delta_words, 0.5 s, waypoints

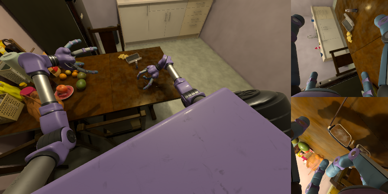R -23 710 655, -69 71 -13, 19 1 -98, 173, tips 0 -98 179, -24 0 130, 0 95 179, -55 0 179. L -396 425 606, 52 41 75, 42 64 -64, 195, tips 0 110 179, 110 0 179, 0 -110 179, -110 0 179. Camera 757, 0 84 55, 100 0 0

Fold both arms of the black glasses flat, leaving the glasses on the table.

R right 32 down 14 near 4 ccw 4 close 1i500500500m500500500r500500500 L right 0
